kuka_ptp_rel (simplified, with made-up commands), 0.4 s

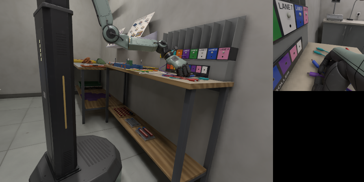R joints 33 12 77 -38 -60 103, 536 -422 848, 46 -21 -86, -42 -91 0, 2, tips 23 40 128, 24 71 129, 8 52 87, -14 49 78. Torso joints 751. Base. Camera -310 -827 934, 69 69 -23, 72 -69 7

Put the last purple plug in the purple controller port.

PTP_REL {A1 0.13, A2 0.02, A3 -0.12, A4 0.05, A5 0.16, A6 -0.05}
GRIP(5.5)
SET_index({index_x -0.5, index_y 1.2, index_z -0.4})
SET_ring({ring_x 0.0, ring_y -0.4, ring_z -1.2})
